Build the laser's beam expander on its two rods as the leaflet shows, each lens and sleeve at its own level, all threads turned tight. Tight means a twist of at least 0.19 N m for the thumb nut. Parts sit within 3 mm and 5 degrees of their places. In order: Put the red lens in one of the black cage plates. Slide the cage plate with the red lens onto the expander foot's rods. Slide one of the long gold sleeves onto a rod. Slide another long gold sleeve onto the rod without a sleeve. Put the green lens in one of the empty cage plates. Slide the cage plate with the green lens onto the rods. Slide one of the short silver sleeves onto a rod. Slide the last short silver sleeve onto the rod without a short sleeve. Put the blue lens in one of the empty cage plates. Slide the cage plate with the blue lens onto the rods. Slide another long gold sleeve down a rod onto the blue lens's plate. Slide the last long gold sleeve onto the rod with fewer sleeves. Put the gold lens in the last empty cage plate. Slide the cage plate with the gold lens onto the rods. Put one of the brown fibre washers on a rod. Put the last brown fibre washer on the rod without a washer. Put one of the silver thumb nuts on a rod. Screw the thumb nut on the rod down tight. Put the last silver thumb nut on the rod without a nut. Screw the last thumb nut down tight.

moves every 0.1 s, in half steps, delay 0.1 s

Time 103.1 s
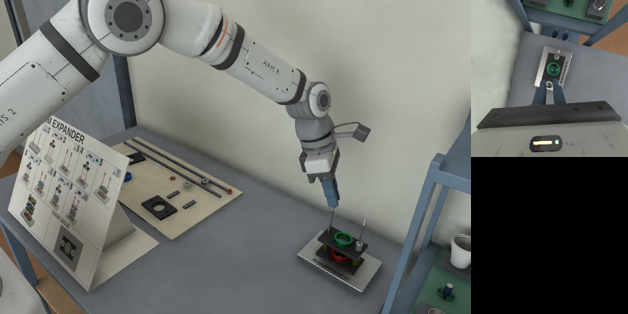C530 R555616406533594488463501407013e464517375

R500518500
R500516500
R498510500
hold
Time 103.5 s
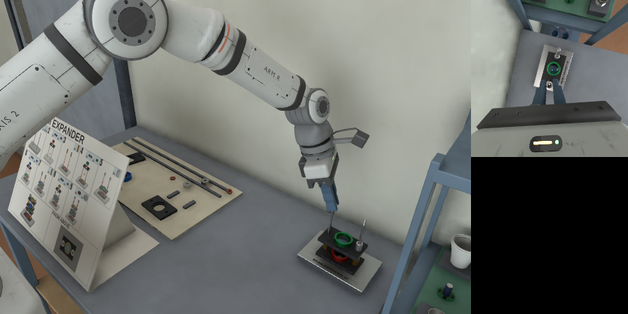C530 R555620406533594488464501407013e465519375

hold
hold
R498522500
R498546500
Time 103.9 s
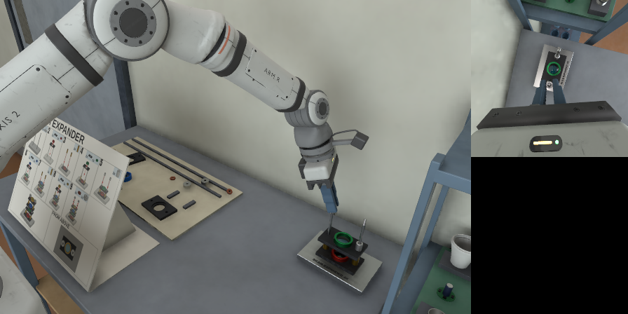C530 R555620406533594488464501407013e465519375

R498564500
R500562500
R500550498
R500532500
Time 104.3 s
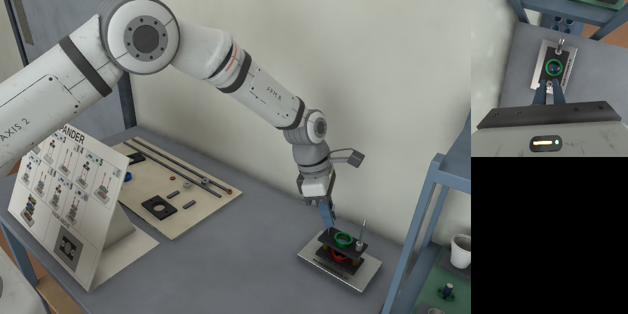C530 R555632406533594488463501407012e468525377

R498516500
hold
hold
R500498498500500500511
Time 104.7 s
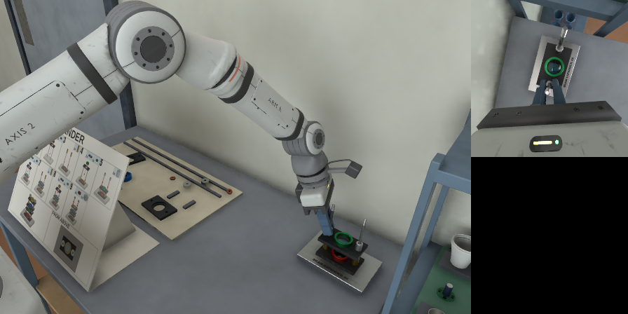C530 R555637406533594488463501407012e469527378

hold
hold
hold
hold
hold
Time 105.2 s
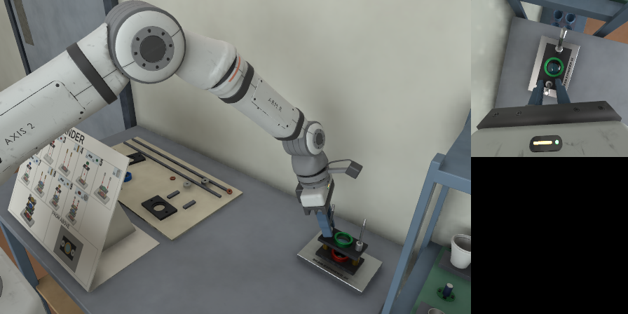C530 R555637406533594488463501407023e469527377

R478490509
R452480519
R428472531
R413474539500500502500
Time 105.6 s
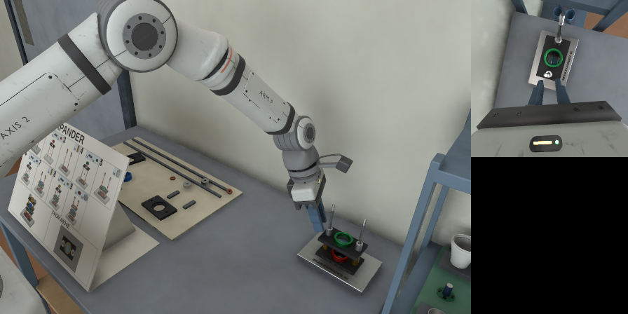C530 R548634408533594488463501407023e467524378

R404480545499500504500
R401488549501500506500
R403498549503500507500
R405508552503500509528
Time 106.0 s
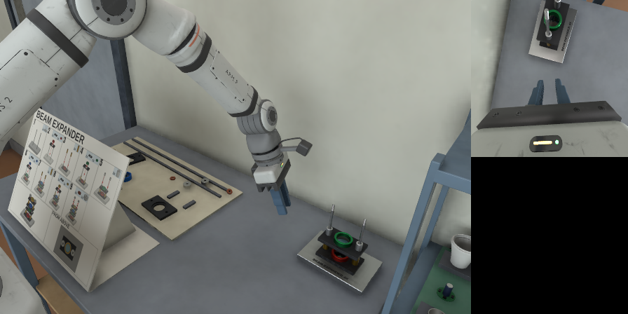C530 R531630417531594488464500407023e456514383

R406510554503500509500
R406512554503498509500
R406510554503498509500
R404510554503500509500
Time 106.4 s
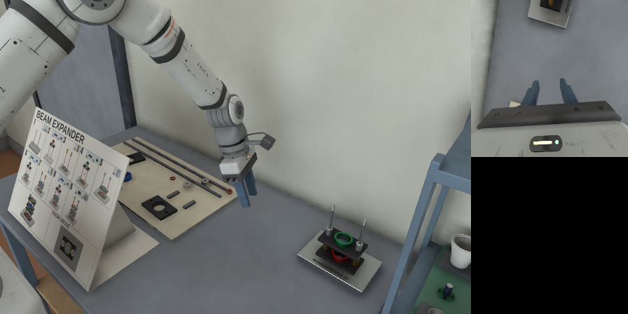C530 R508633430525596491464500407046e448511389

R404512554503500507500
R406512554503498507500
R407512552503498509500
R406512554503500509500
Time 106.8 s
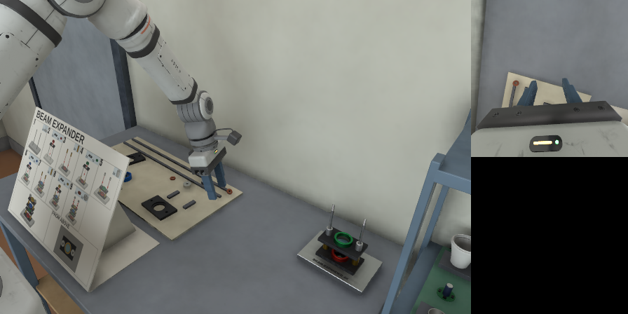C530 R487635441521598492465500406051e439509396

R404512554503500509500
R404512554503500509500
R407510552505500509500
R406510554505498509500
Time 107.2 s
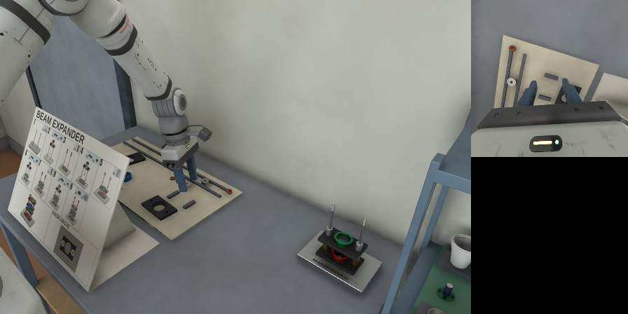C530 R469638451516599494465500406051e430510402

R406512554503498509500
R406512554503500507500
R406512554503500507500
R406510554503498509500
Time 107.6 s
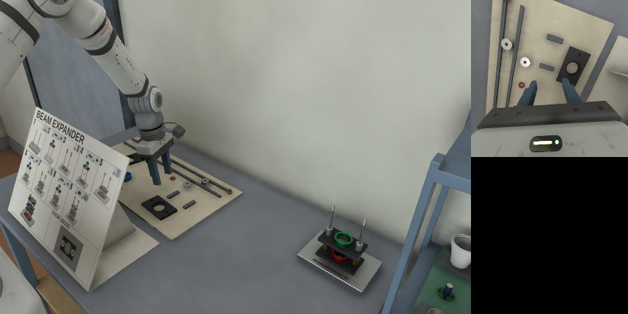C530 R447640464510599497466500406051e421512409

R406512554503498509500
R406512554503500509500
R407512552503500509500
R411512551503500507500
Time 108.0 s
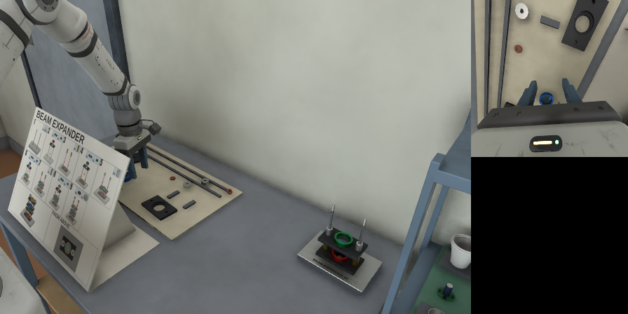C530 R426643476504600498466500406051e411516415

R433520538503500505500
R458526524503500505500
R482518511
hold
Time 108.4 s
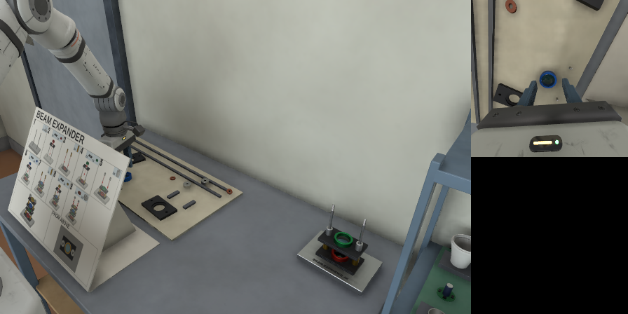C530 R414647483501600500466500406051e404521420

hold
hold
hold
hold
R502510500
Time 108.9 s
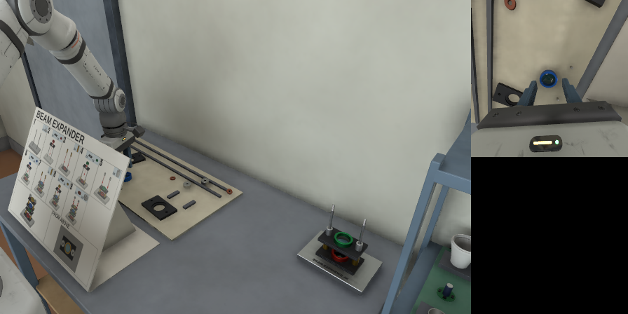C530 R413648483500600500466500406051e404521420

R506520503
R504524503
R502520500
hold
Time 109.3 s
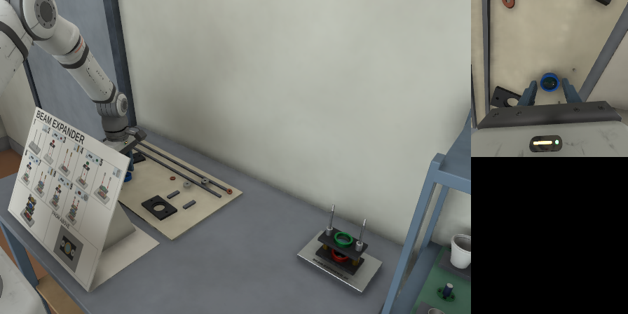C530 R414651484500600500466500406051e405524422

hold
R500500500500498500460
R500500500500498500460
R500500498500500500460
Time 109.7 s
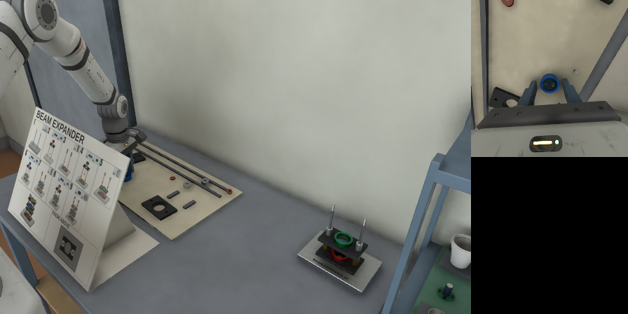C530 R414652484500600500467500406048e405525422

R500500498500502500460
R498500500500500500490
R498500500500500500490
R500500500500500500490
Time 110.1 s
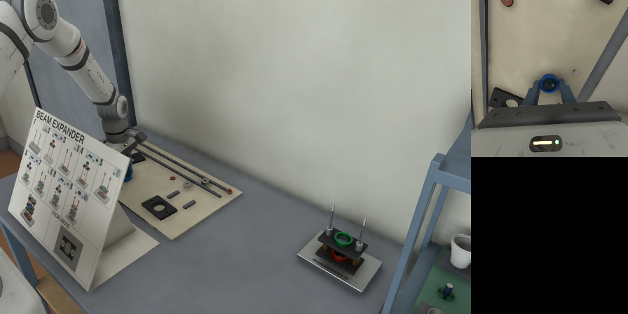C530 R414652484500600500467500406038e405525422

hold
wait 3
R508484491500502500500
R517468480500506500500
R537470457502516500500
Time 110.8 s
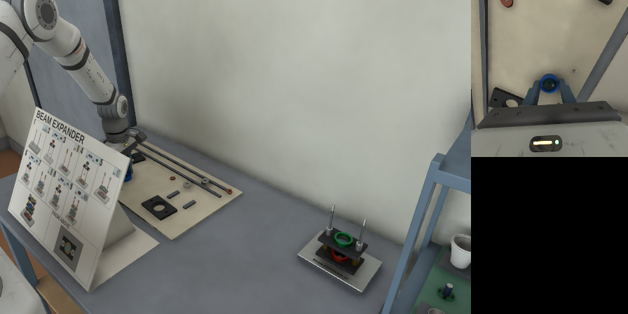C530 R414652483500600500467500406038e405524422

R557484436500522500500
R567490426498526500500
R569490424498526500500
R567490424500526500500
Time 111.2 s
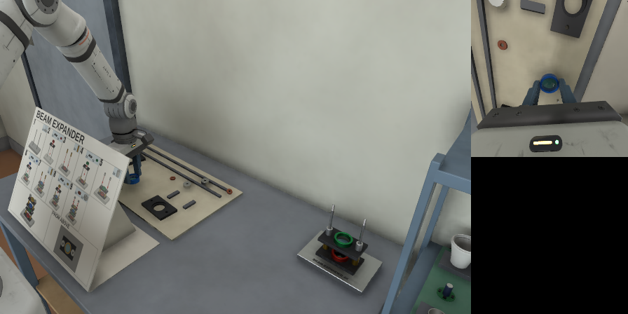C530 R424647473500600501455500410038e412516415

R567490424500526500500
R567490424498526500500
R564494429498524500500
R547506447498518500500
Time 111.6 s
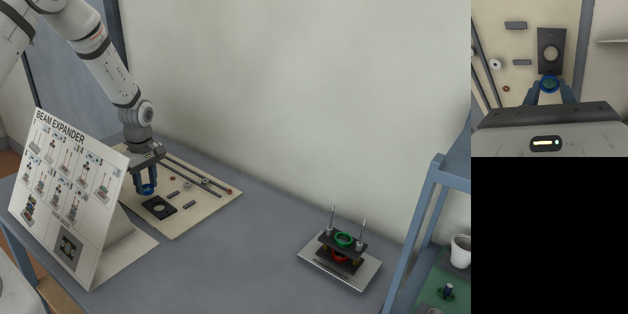C530 R438645457500600501439500421038e421510407

R529516468500512498500
R512514486
hold
hold
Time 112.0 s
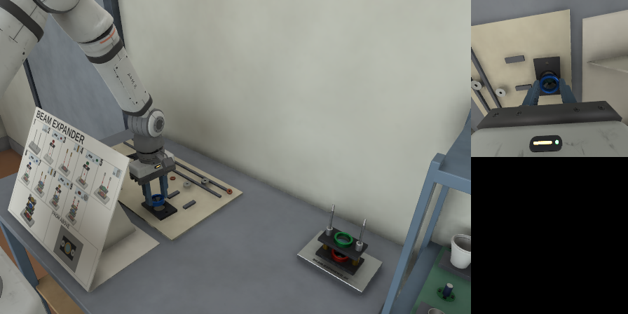C530 R448647447500600500430500429038e426509404

hold
hold
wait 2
R502510500
R504518501500502500500
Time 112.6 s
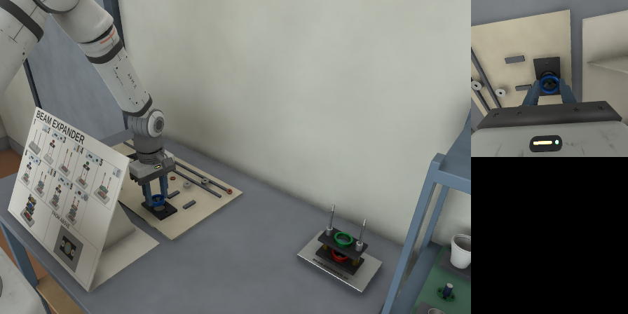C530 R447647447500600500430500429038e426509404

R504520501
R502516500
R500508500
hold
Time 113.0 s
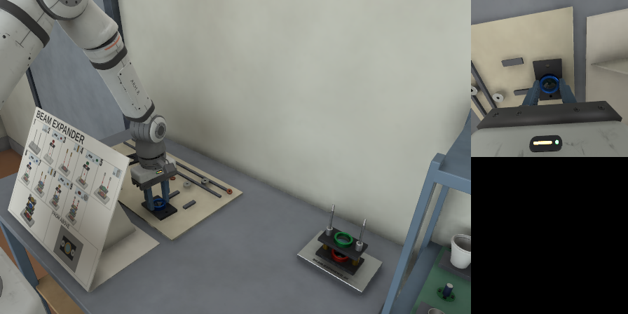C530 R448651447500600500429500430038e427512406

hold
R500500500500500500529
hold
hold
hold
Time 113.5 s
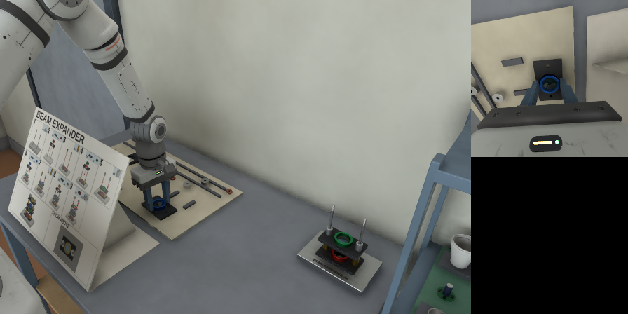C530 R448652447500600500429500430047e427512406

hold
hold
hold
R500510500
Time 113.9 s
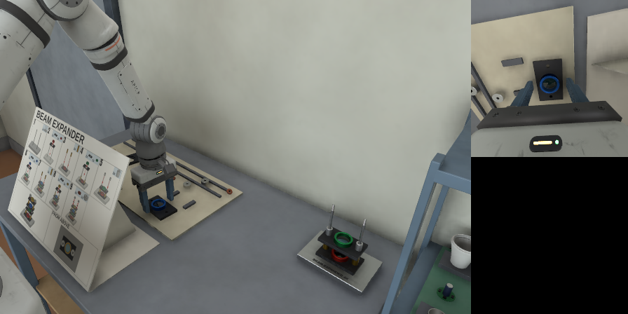C530 R448652447500600500429500430067e427512406

R500516500500500500460
R500514500500500500460
R500504500500500500460
R498500500500500500460
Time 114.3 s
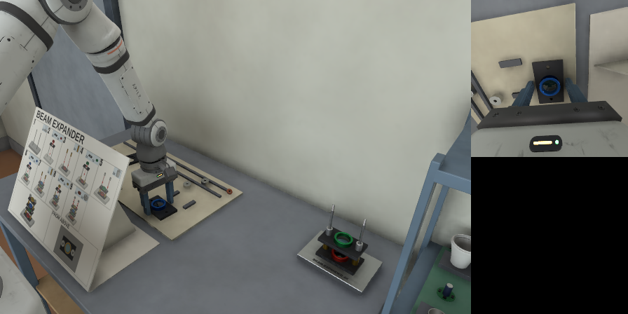C530 R448654447500600500429500430060e428514407

R500498500500500500490
R500498500500500500490
R500498500500500500490
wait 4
R509480495
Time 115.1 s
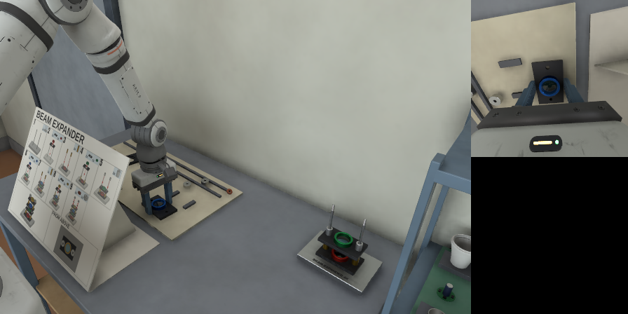C530 R448654447500600500429500430056e428514407

R524460490
R550454476
R574458465500498500500
R589462462
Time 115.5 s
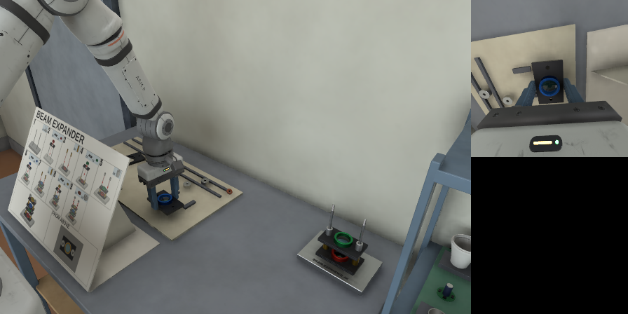C530 R453648445500600500429500430056e430510403

R593462462
R591460460
R591460460500498500500
R591460460
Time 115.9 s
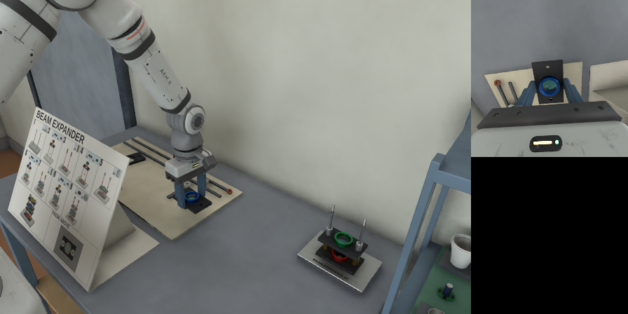C530 R475638435500600500430500429056e438507393

R591460462
R591462460500498498500
R591462460
R591462460
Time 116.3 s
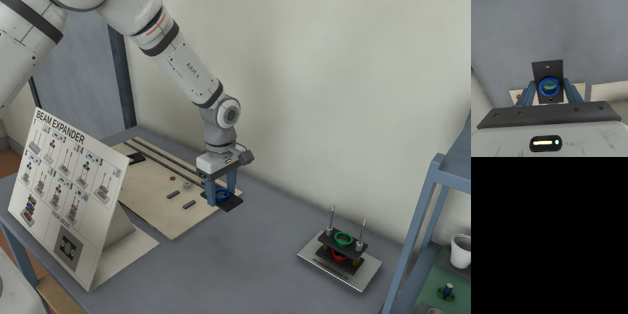C530 R495630427500600501431501428056e445505385

R589462462498498500500
R591462460
R591460460
R591462460500498500500
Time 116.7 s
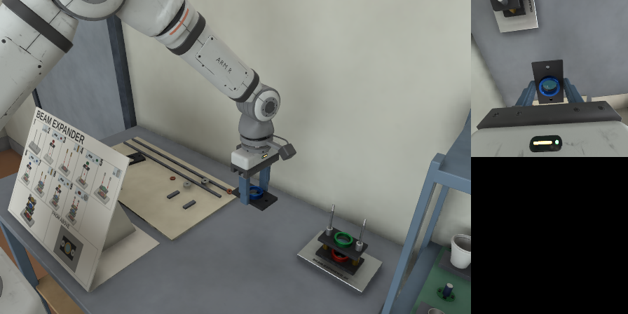C530 R515622418500600500432500427056e452507378

R591466460
R593470460
R596476459
R598482459500498498500
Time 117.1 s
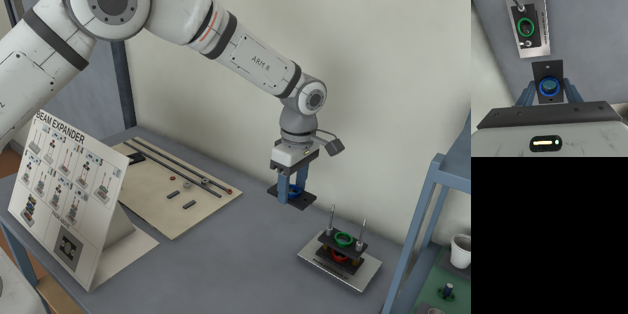C530 R532616411500600500432500426056e461512373

R598490457
R596496459
R591500460500498500500
R576504468
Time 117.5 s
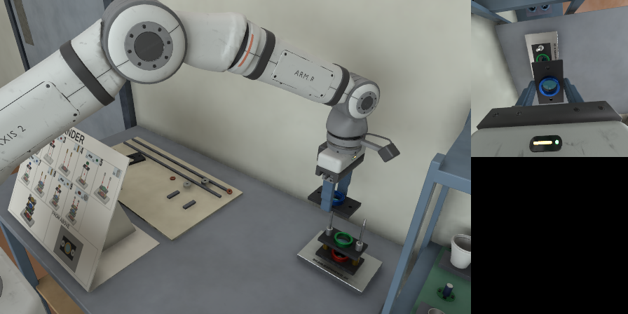C530 R553613402500600500433500426056e472524369

R556504477
R528500488
R509498495
hold
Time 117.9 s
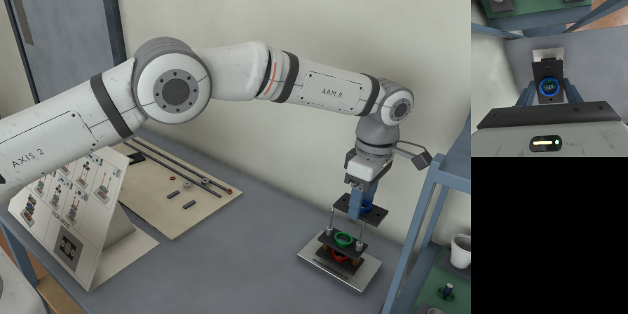C530 R565614396500600500434500425056e479537366

hold
hold
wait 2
R488500510
R476500521502500500500
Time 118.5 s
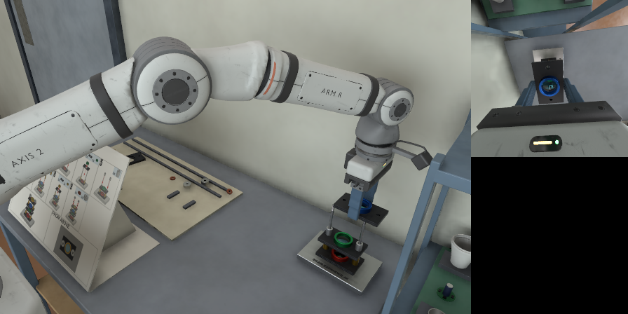C530 R565614397500600500434500425056e479537366

R476504521
R486508510
R495514503
R498514502
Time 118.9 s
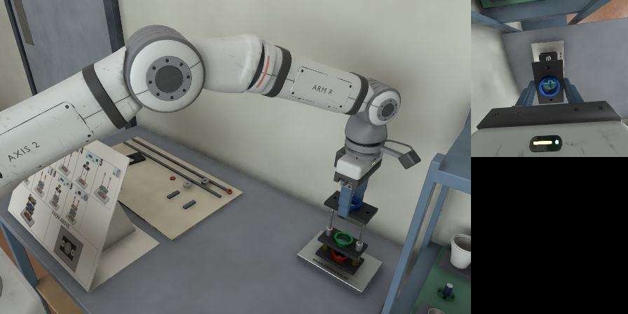C530 R562615400500600501434501425056e477534368

R498514502
R500510500
R500506500
hold
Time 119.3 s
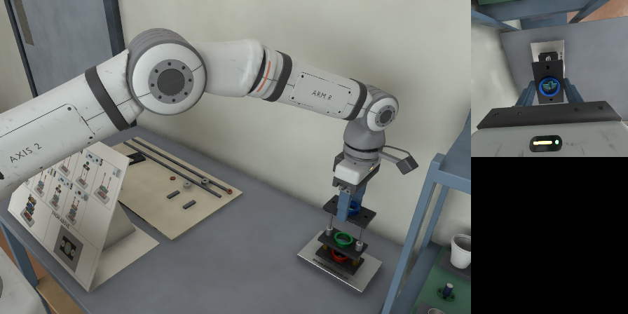C530 R561618400500600501434501425056e478535368

hold
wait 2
R500506498
R500514498
R500518500
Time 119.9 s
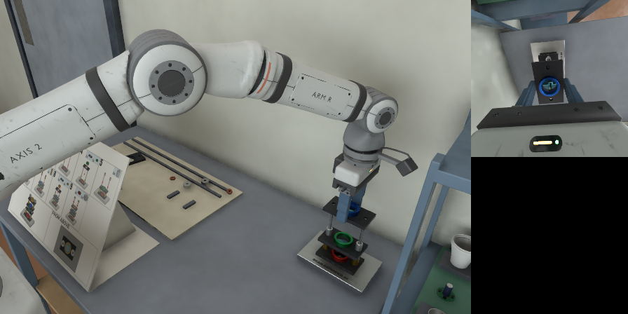C530 R561619400500600501434501425056e478535368

R500516500
hold
R498502500
hold
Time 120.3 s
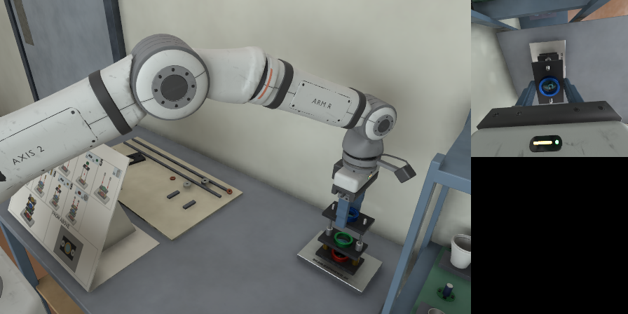C530 R562622400500600501434501425056e478537368

hold
R500516500
R500534500
R500546500
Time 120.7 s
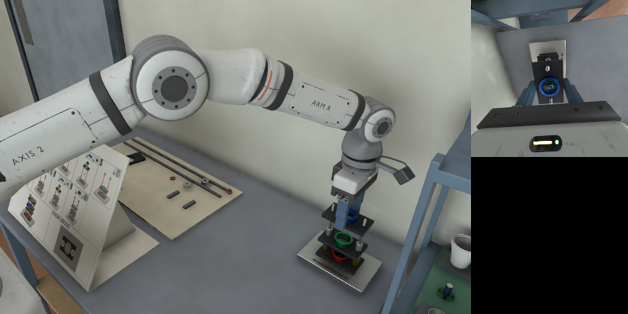C530 R561623400500600501434501425056e479537369

R500544500
R498534500
R498520500
R500508500
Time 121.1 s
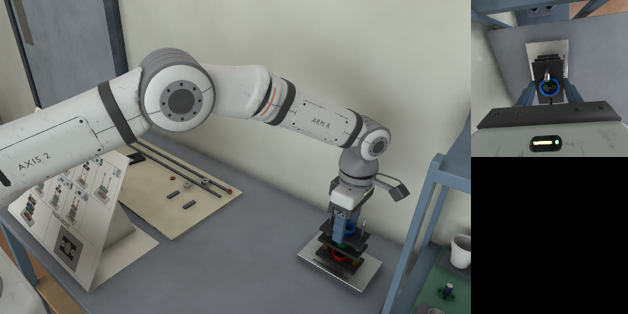C530 R561633400500600501434500425056e480542369

hold
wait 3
R498500500500500500511
hold
hold
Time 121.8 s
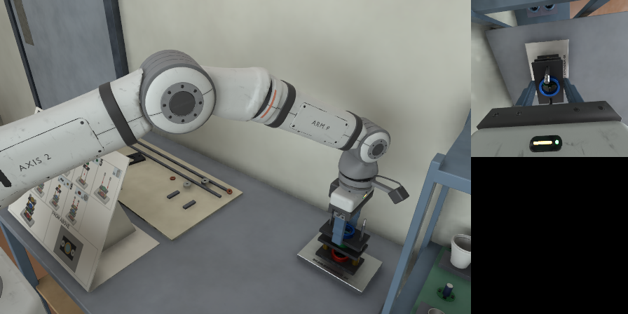C530 R562634400500600501434501425056e480542369

hold
hold
hold
R481488515
R460478534
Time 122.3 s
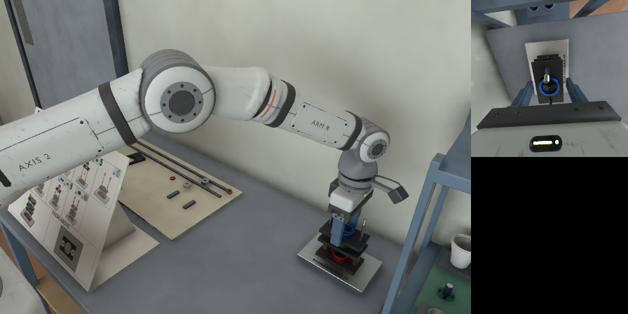C530 R561634400500600501434501425067e480542369

R437470553
R422472560
R409478562
R403486561
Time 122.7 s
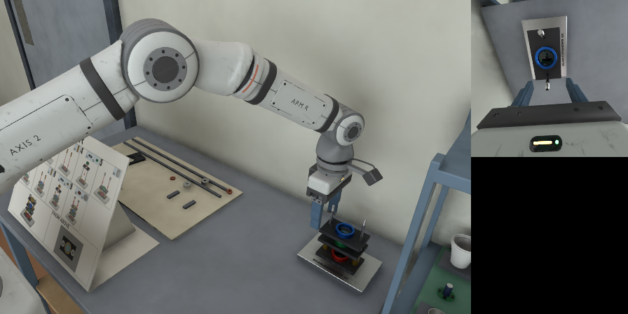C530 R549629410500600501434501425067e473531374

R400496557
R398504553500500502460
R396508552500500502460
R398508553500500500460
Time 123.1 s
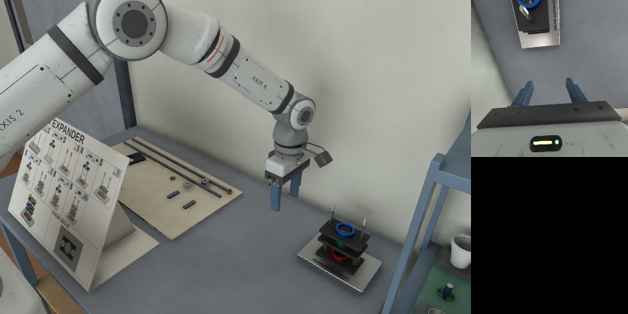C530 R528628422500600501434501425067e462519380

R398508553500500500464
R399506551
R399506551
R398506553
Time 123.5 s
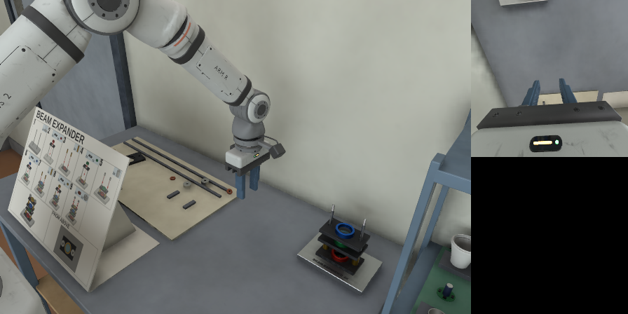C530 R506630434500600500434500425035e451513387

R398508553
R399508551
R399508551
R398508553500500500500
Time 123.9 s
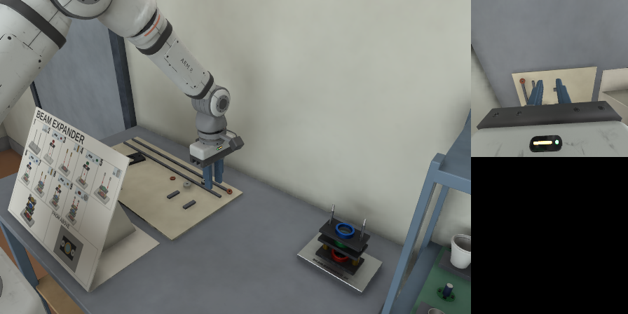C530 R484632445500600500434500425026e441509394

R396508552
R399508551
R399508551
R398508553
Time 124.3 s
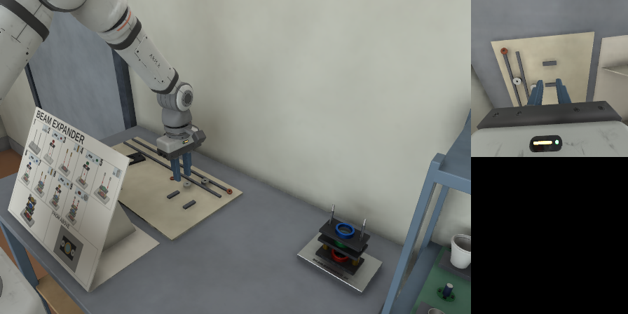C530 R462634456500600500433500425026e430508401

R398508553
R398506553500500500500
R399506551
R399508551
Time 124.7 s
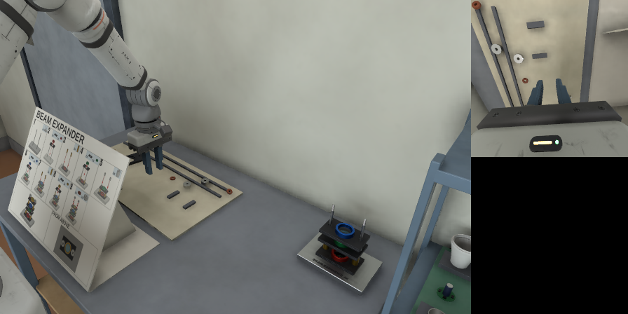C530 R440635467500600500433500425026e418509407

R401510551
R400508553
R398508553
R398508553500500500500
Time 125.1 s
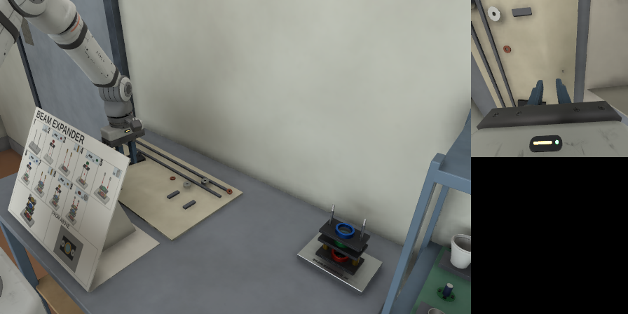C530 R421637477500600500433500425026e406513414

R398508553
R403510549
R427518537
R454524523
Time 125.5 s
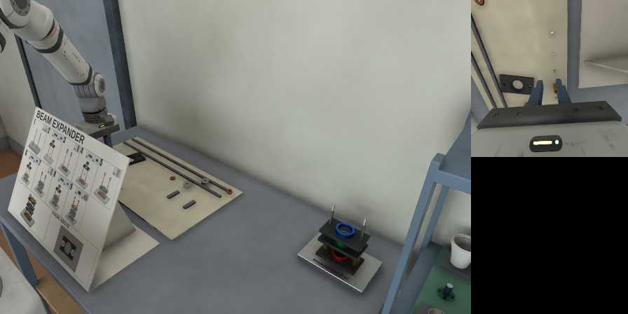C530 R397639489501600500433500425026e394519420

R480518511
R493506503
hold
hold
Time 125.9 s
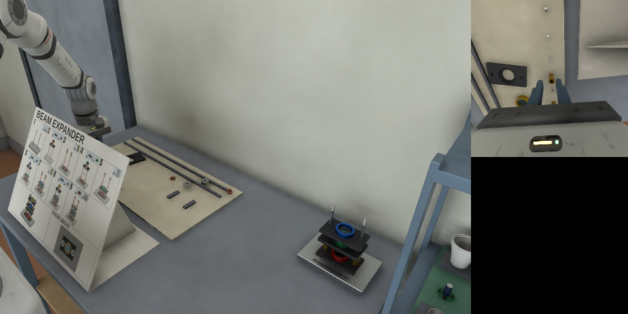C530 R390643492500600500433500425026e391523422

R496510497
R495522493502500500500
R495528493
R498524498
